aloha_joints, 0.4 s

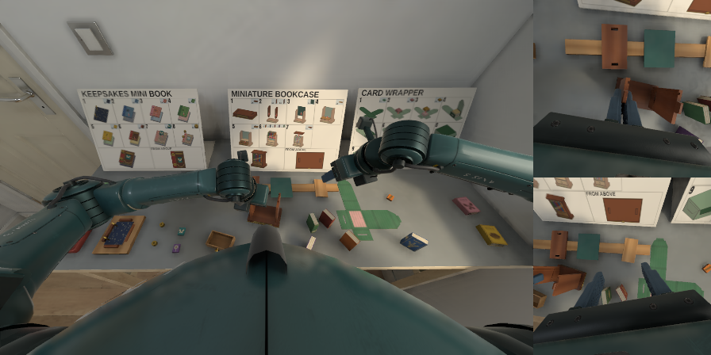R joints 70 62 -77 130 -121 75 53, 431 -198 166, 44 13 -89, 29 -96 0, 66. L joints 57 28 -79 121 -139 94 73, 397 45 90, 37 -7 -93, -20 -98 -1, 5. Torso joints 416. Base. Head 0 50. Camera 107 0 539, 65 0 -76, 0 -100 0
[0.993, 0.486, -1.372, 2.109, -2.434, 1.646, 1.274, 0.05, 1.222, 1.086, -1.336, 2.277, -2.116, 1.314, 0.918, 0.60, 0.416, 0.000, 0.000, 0.000, 0.000, 0.868]

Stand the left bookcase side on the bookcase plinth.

[0.988, 0.489, -1.376, 2.107, -2.442, 1.637, 1.273, 0.00, 1.222, 1.085, -1.336, 2.276, -2.116, 1.314, 0.918, 0.60, 0.416, 0.000, 0.000, 0.000, 0.000, 0.868]
